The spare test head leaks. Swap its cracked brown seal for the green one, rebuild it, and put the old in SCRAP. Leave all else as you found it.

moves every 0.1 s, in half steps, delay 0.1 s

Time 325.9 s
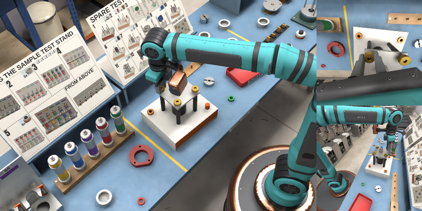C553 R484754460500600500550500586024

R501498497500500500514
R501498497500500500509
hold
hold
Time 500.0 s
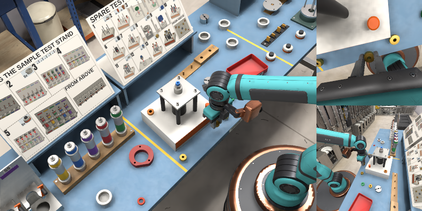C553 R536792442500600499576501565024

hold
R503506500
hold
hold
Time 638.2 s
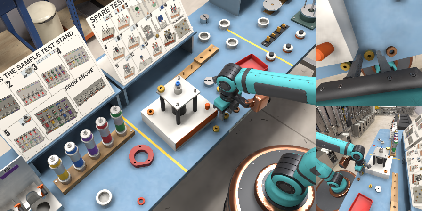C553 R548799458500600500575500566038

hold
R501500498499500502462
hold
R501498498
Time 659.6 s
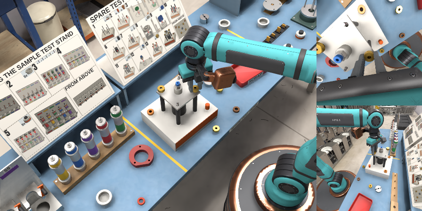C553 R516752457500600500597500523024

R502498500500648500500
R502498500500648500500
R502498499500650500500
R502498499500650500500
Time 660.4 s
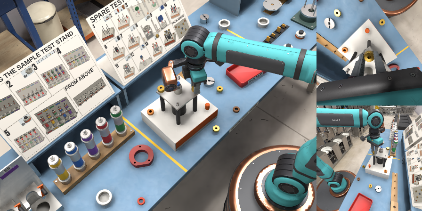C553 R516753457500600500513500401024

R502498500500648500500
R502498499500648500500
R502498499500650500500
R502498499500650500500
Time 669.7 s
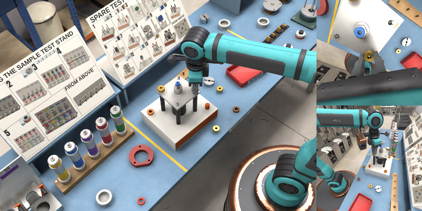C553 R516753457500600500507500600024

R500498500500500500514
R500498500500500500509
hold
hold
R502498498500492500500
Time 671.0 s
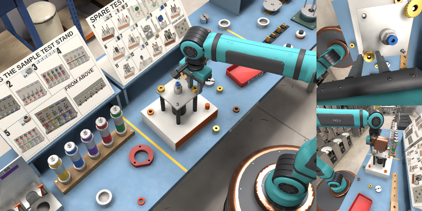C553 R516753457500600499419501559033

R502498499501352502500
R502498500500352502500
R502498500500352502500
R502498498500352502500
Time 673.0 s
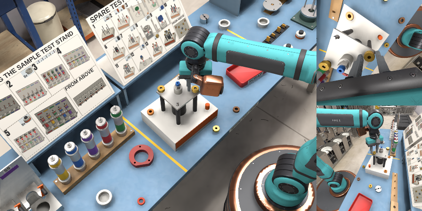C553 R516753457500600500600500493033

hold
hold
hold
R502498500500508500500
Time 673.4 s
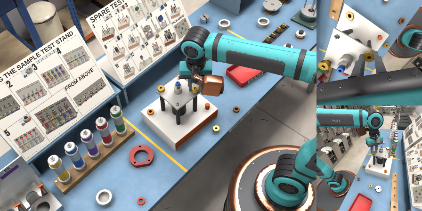C553 R516753457500600500600500493024

R502498500500544500500
R502498500500586500500
R502498500500620500500
R502498500500636500500
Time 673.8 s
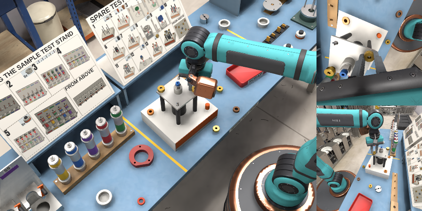C553 R516753457500600500594500466024

R502498499500640500500
R502498499500642500500
R501498499500642500500
R501498498500642500500
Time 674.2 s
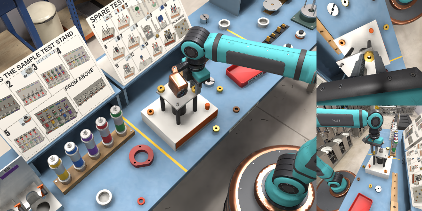C553 R516753457500600500543500410024

R503498499500642500500
R502498498500640500500
R502498500500640500500
R502498500500642500500
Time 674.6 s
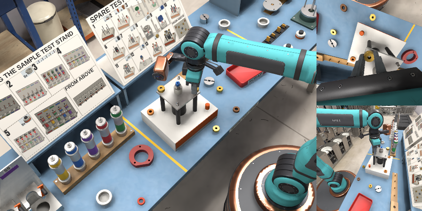C553 R516753457500600500466500406024

R502498499500642500500
R502498499500642500500
R501498499500642500500
R501498498500642500500
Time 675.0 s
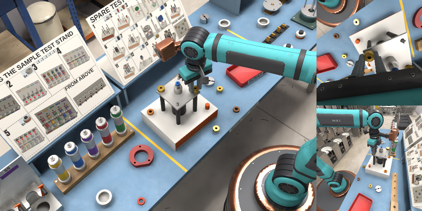C553 R516753457500600500409500459024

R501498498500642500500
R502498498500636500500
R502498500500604500500
R502498499500566500500
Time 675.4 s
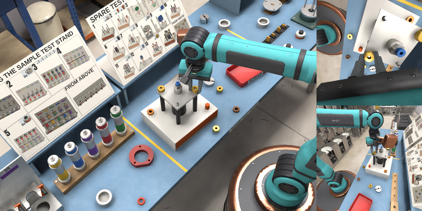C553 R516753457500600500406500534024

R502498499500534500500
hold
hold
hold
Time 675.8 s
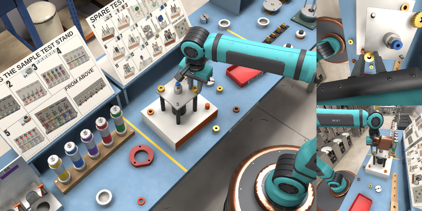C553 R516753457500600500414500551024

hold
R502498499500504500514
hold
hold
hold
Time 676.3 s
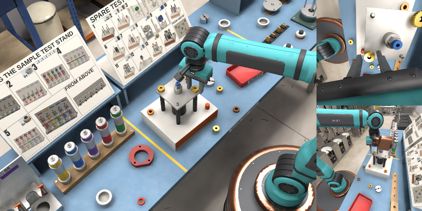C553 R516753457500600500415500552038

hold
hold
R502478499
R504458502500498500500
R511444510500490500500
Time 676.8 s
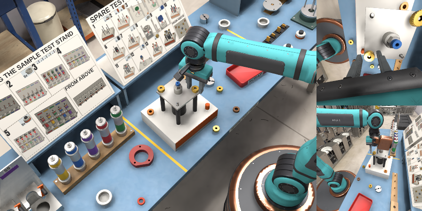C553 R516752457500600500415500553038

R521446522500476500500
R535478539500458500500
R547516556500442500500
R558554568500430500500
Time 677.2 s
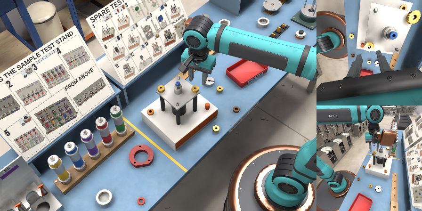C553 R519745461500600500408500540038

R564576574500424500500
R565586577501422502500
R566590577502422502500
R566590578502422502500
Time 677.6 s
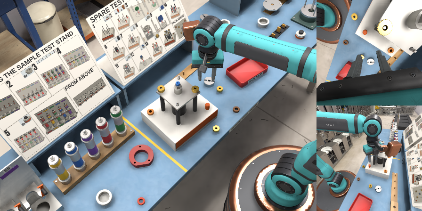C553 R529757473500600499400500499038

R565590577502422500500
R565594573502424500500
R561598569502428500500
R551606557502440501500
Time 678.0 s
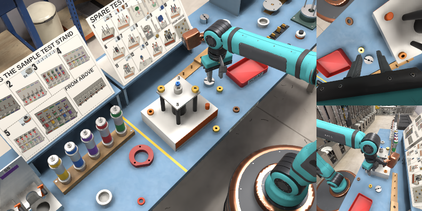C553 R539772486500600499410499457038

R539608544502454501500
R525596528501470498500
R514576515501484498500
R508544506
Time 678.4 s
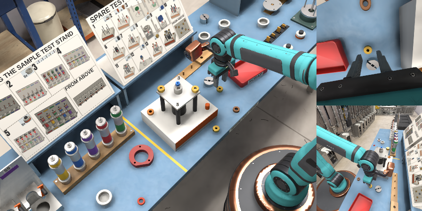C553 R545789493500600499424499436038

R503520500
hold
R501500498
hold
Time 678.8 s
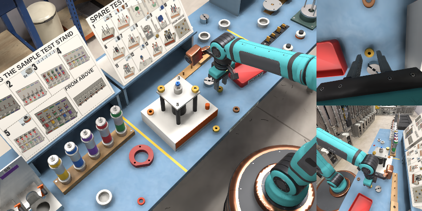C553 R545793493500600500425500434038

hold
R501514498
R501528498
R501536498
R501534498
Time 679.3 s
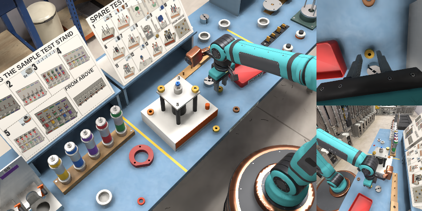C553 R545796493500600500425500434038

R501522498
hold
R501502498
R501500498502500501462
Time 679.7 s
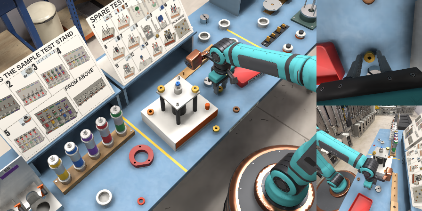C553 R546800493500600500425500434038

hold
hold
hold
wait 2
R500474500500478500500
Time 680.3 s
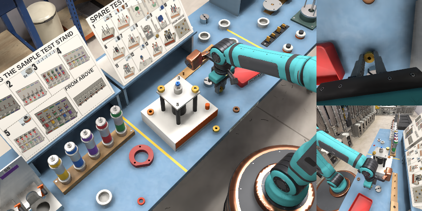C553 R546800493500600500425500434024

R499450499500452500500
R494418497500414500500
R489398494500386500500
R480388489497366500500
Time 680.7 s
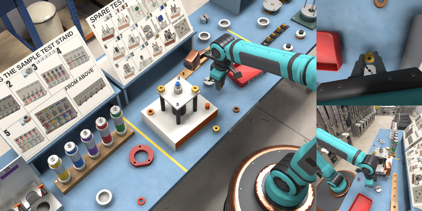C553 R545792493500600501447500415024

R471388485497358499500
R460394481498356499500
R450400477498354500500
R441406472498354500500
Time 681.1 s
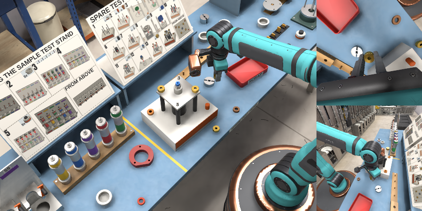C553 R540775491500600500523500403024

R431412468498354499500
R421418464500354500500
R412424460500354500500
R405428458500354500500
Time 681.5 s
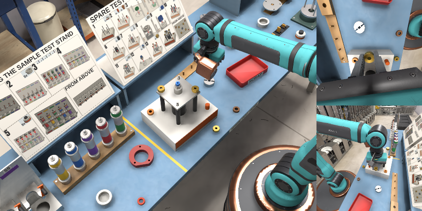C553 R529761486500600500587500450024

R400430456500354500500
R399432454500354500500
R401434455500358500500
R414442460500376500500
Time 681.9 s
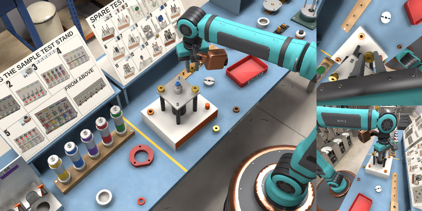C553 R513750479500600500596500530024

R432454470500402500500
R458470480500438500500
hold
hold
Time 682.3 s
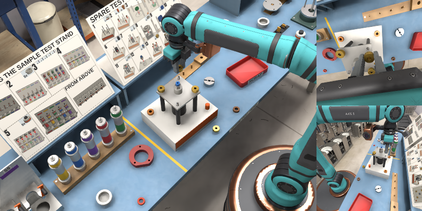C553 R502743475500600500568500574024

hold
hold
R502514499
R502530499500498500500
R502540499
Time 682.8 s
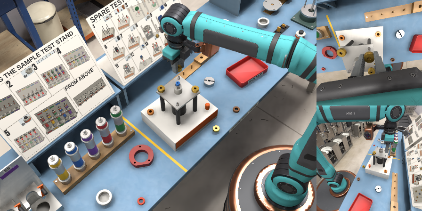C553 R501743474500600500566500575024

R502536499
R503528497
R502522499
R502520499
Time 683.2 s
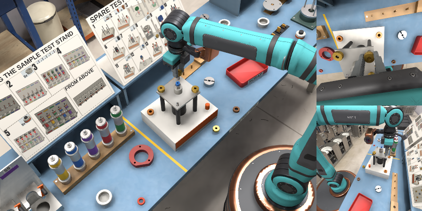C553 R501749474500600500565500576024

R502518499
hold
hold
hold
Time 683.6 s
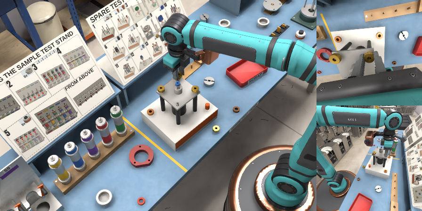C553 R501753474500600500565500576024

R502500499498546501500
R502500499498594501500
R501500499500632500500
R501500498500644500500
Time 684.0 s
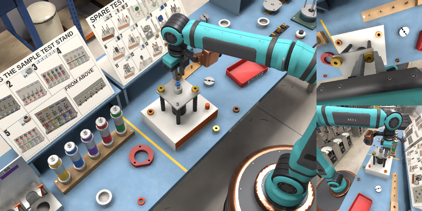C553 R501753474500600500579500562024

R501500498499648502500
R501500498499648502500
R502500498500648502500
R502500498500648502500
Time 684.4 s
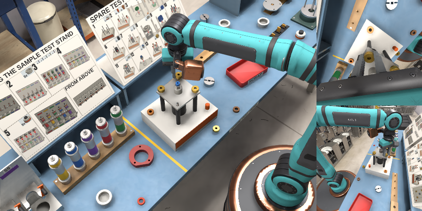C553 R501753474500600500599500485024

R501500497500650500500
R502500499500650500500
R501500499500650500500
R501500498500648500500
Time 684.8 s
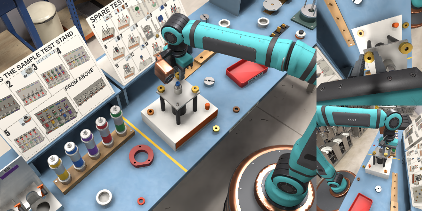C553 R501753474500600500555500417024

R501500498500648500500
R500500498500648500500
R500500500500648500500
R500500500500648500500
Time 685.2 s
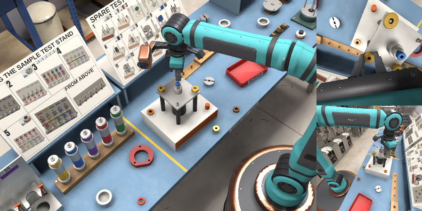C553 R501753474500600500476500403024

R500500500500648500500
R500500500500650500500
R500500500500650500500
R500500500500650500500
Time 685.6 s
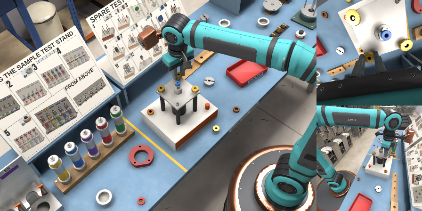C553 R501753474500600500412500453024

R500500500500648500500
R502500500500648500500
R502500500500648498500
R502500499499648498500
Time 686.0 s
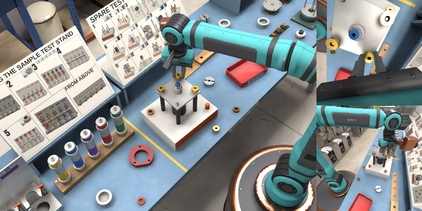C553 R501753474499600500406499534024

R502500499499648498500
R501500499500644500500
R503500499498618499500
R503500499498584499500
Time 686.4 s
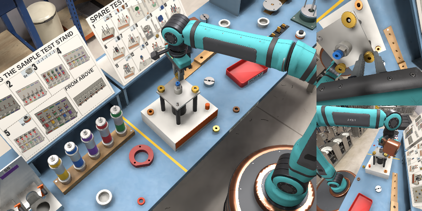C553 R501753474500600500461500592024

R502500500498546500500
hold
hold
hold
